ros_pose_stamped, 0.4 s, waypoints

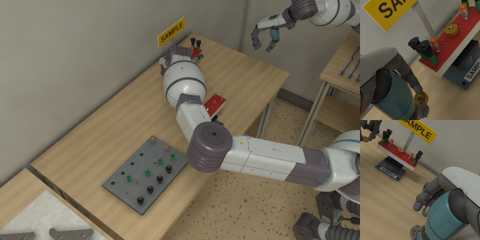R 690 -115 240, 0 0 -100, 99 15 0, 28, tips 21 34 153, 34 82 155, 9 82 154. L 924 230 110, 0 0 -100, -96 27 0, 9, tips 22 -39 153, 23 -82 154, 9 -55 79. Camera 92 997 1123, 47 -47 -75, -71 -71 0
right_pose: {position: {x: 0.6905, y: -0.1147, z: 0.2395}, orientation: {x: -0.652, y: -0.758, z: 0.000, w: 0.002}}
right_gripper: {position: 0.0282}
right_thumb: {thumb_x: 0.0210, thumb_y: 0.0338, thumb_z: 0.1530}
right_index: {index_x: 0.0341, index_y: 0.0825, index_z: 0.1549}
right_middle: {middle_x: 0.0093, middle_y: 0.0823, middle_z: 0.1545}
left_pose: {position: {x: 0.9238, y: 0.2303, z: 0.1105}, orientation: {x: -0.606, y: 0.796, z: -0.001, w: 0.002}}
left_gripper: {position: 0.0089}
left_thumb: {thumb_x: 0.0216, thumb_y: -0.0392, thumb_z: 0.1526}
left_index: {index_x: 0.0229, index_y: -0.0820, index_z: 0.1545}
left_middle: {middle_x: 0.0087, middle_y: -0.0550, middle_z: 0.0795}

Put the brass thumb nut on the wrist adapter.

right_pose: {position: {x: 0.6903, y: -0.1154, z: 0.2392}, orientation: {x: -0.653, y: -0.758, z: 0.001, w: 0.002}}
right_gripper: {position: 0.0287}
right_thumb: {thumb_x: 0.0211, thumb_y: 0.0338, thumb_z: 0.1530}
right_index: {index_x: 0.0340, index_y: 0.0825, index_z: 0.1549}
right_middle: {middle_x: 0.0093, middle_y: 0.0824, middle_z: 0.1544}
left_pose: {position: {x: 0.7638, y: 0.2483, z: 0.1563}, orientation: {x: -0.666, y: 0.746, z: 0.001, w: -0.002}}
left_gripper: {position: 0.0000}
left_thumb: {thumb_x: 0.0249, thumb_y: -0.0676, thumb_z: 0.1420}
left_index: {index_x: 0.0281, index_y: -0.0519, index_z: 0.1438}
left_middle: {middle_x: 0.0088, middle_y: -0.0546, middle_z: 0.0796}
